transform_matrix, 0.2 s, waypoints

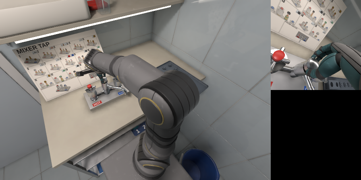R 480 -4 140, -1 1 -100, 90 -44 -1, 29, tips 13 18 105, 21 60 105, 5 60 105. Base. Head -34 50. Camera 3 115 591, 53 -36 -76, -56 -83 0
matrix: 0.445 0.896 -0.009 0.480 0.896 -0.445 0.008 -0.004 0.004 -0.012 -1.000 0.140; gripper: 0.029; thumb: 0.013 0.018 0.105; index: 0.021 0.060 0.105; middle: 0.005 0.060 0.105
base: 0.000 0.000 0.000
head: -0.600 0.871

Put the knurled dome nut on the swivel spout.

matrix: 0.886 0.463 0.004 0.479 0.463 -0.886 0.004 -0.006 0.005 -0.002 -1.000 0.141; gripper: 0.014; thumb: 0.014 0.034 0.101; index: 0.019 0.051 0.103; middle: 0.005 0.053 0.103
head: -0.602 0.872
